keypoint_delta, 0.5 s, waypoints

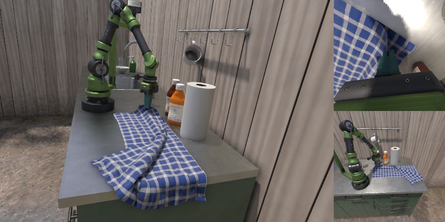R -66 327 1011, -1 100 0, 42 0 91, 3. Camera 385, 3 32 95, 99 -11 0

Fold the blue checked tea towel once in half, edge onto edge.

R516533519500500496503500504
